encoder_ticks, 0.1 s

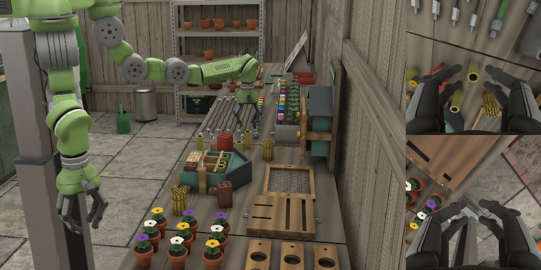R joints 61 -13 88 37 121 147 -165, 293 -571 209, 1 0 -100, -71 -70 -1, 20, tips 19 -18 147, 18 18 147, -18 18 146, -18 -18 147. L joints 27 29 39 28 140 118 -52, 578 453 116, 0 0 -100, 97 26 0, 41, tips 18 29 147, 18 -29 147, -18 -29 147, -18 29 147. Torso joints 815. Base. Camera 753 -1432 771, -18 92 -35, 98 18 -3
2742,1900,3051,2469,3430,3718,173,20,19,-18,147,18,18,147,-18,18,146,-18,-18,147,2356,2376,2492,2369,3641,3391,1455,41,18,29,147,18,-29,147,-18,-29,147,-18,29,147,815,0,0,2048

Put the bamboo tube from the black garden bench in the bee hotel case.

2742,1899,3051,2469,3429,3718,173,20,19,-18,147,18,18,147,-18,18,147,-18,-18,147,2358,2377,2490,2370,3645,3389,1454,41,18,29,146,18,-29,146,-18,-29,147,-18,29,147,815,0,0,2048
